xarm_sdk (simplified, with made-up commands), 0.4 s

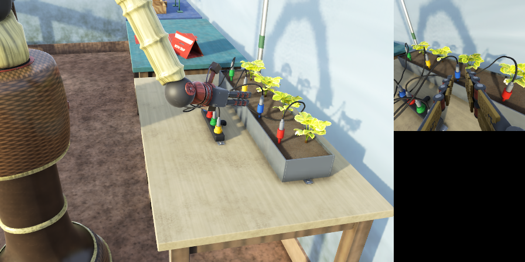R 647 -459 195, 92 19 -34, 21 -98 2, 26. Base. Camera -43 -1260 670, 47 72 -50, 84 -54 2
arm.set_servo_cartesian([646.6, -458.7, 195.1, 176.1, -70.2, 15.6])
arm.set_gripper_position(169)
base.move(0.0, 0.0, 0.0)

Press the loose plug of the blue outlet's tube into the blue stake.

arm.set_servo_cartesian([589.6, -485.8, 241.1, 179.5, -49.8, 19.0])
arm.set_gripper_position(427)
